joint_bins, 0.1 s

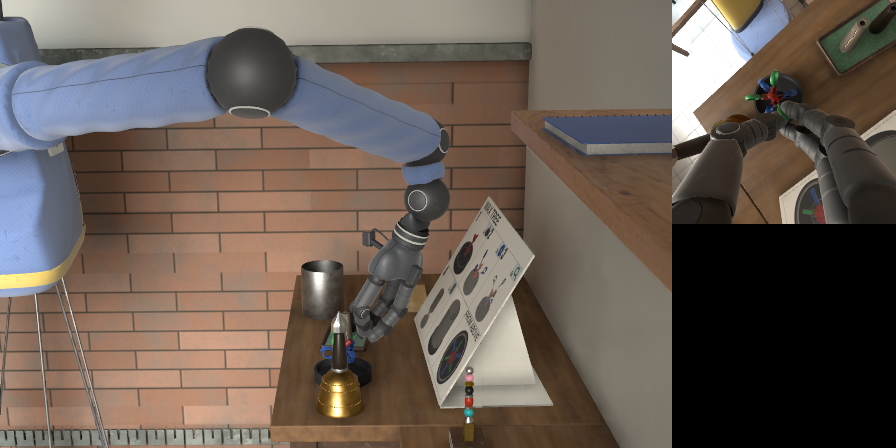R joints 105 40 -121 95 -74 32 102, 712 -269 98, -37 16 -92, 74 65 -18, 0, tips 0 -7 175, 15 5 177, -15 5 177. Torso joints 686. Base. Camera 496 -1908 721, 10 96 -25, 99 -10 -1

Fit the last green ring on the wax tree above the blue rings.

127 128 128 129 128 127 129 1 128 128 128 128 128 128 128 128 128 128 128 128 128
